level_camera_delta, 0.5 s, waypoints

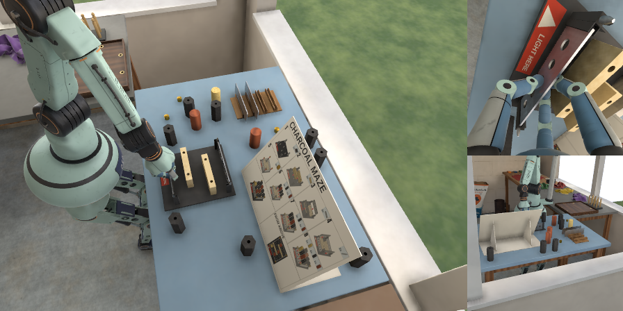R -200 884 498, 19 98 7, 95 -20 26, 0, tips 0 -11 146, 5 3 146, -6 3 146. Base. Camera 932, 1 84 55, 100 -1 0

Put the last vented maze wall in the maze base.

R499500500500500500525t500490501i513507500m489507501 B500500500
